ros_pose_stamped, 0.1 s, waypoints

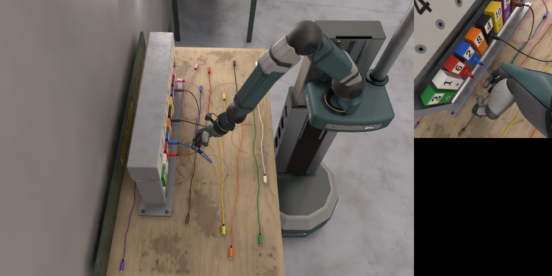R 223 -556 164, 70 -50 -50, -69 -33 -64, 13, tips 17 27 107, 17 67 108, 6 44 74. Base. Camera 914 -504 1340, -54 0 -84, -1 100 0
pose: {position: {x: 0.2227, y: -0.5563, z: 0.1639}, orientation: {x: -0.649, y: 0.575, z: -0.496, w: 0.052}}
gripper: {position: 0.0133}
thumb: {thumb_x: 0.0171, thumb_y: 0.0270, thumb_z: 0.1066}
index: {index_x: 0.0173, index_y: 0.0670, index_z: 0.1080}
middle: {middle_x: 0.0060, middle_y: 0.0435, middle_z: 0.0742}
base: {forward: 0.0000, left: 0.0000, turn_left: 0.000}

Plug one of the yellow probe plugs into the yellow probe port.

pose: {position: {x: 0.2210, y: -0.5564, z: 0.1643}, orientation: {x: -0.649, y: 0.575, z: -0.496, w: 0.052}}
gripper: {position: 0.0142}
thumb: {thumb_x: 0.0172, thumb_y: 0.0262, thumb_z: 0.1063}
index: {index_x: 0.0170, index_y: 0.0675, index_z: 0.1078}
middle: {middle_x: 0.0057, middle_y: 0.0437, middle_z: 0.0733}
base: {forward: 0.0216, left: 0.0000, turn_left: 0.001}
